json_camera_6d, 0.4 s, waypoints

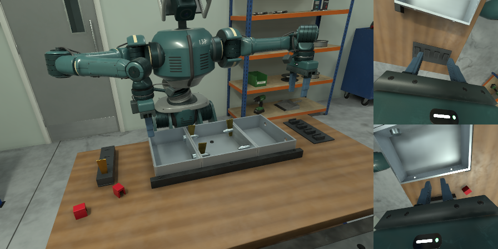R -123 22 771, 9 89 44, 25 41 -88, 24. L 434 -131 897, 5 90 43, -25 -41 88, 60. Base. Camera 489, -5 -90 -44
{"right": {"position": [-0.123, 0.022, 0.771], "rotation": [0.964, -0.188, 0.188, 0.251, 0.412, -0.876], "gripper": 0.024}, "left": {"position": [0.434, -0.131, 0.897], "rotation": [-0.966, 0.151, -0.209, -0.254, -0.406, 0.878], "gripper": 0.060}, "base": [0.000, 0.000, 0.000]}

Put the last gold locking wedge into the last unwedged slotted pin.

{"right": {"position": [-0.263, 0.066, 0.709], "rotation": [0.966, -0.155, 0.205, 0.252, 0.419, -0.872], "gripper": 0.024}, "left": {"position": [0.434, -0.131, 0.897], "rotation": [-0.966, 0.152, -0.209, -0.254, -0.406, 0.878], "gripper": 0.060}, "base": [0.000, 0.000, 0.000]}
